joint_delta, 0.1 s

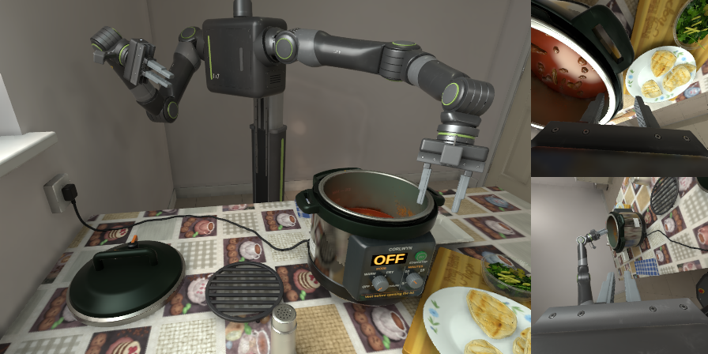R joints 50 -10 96 70 -110 -130, 485 99 1188, -24 87 -43, 13 -41 -90, 15. L joints -8 85 56 101 -65 -36, 369 779 986, 32 2 -95, -7 100 0, 51. Torso joints 768. Camera 995 812 1281, -73 -54 -42, -60 80 0

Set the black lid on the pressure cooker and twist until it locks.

R501500498500501499500 L447547517570515496500
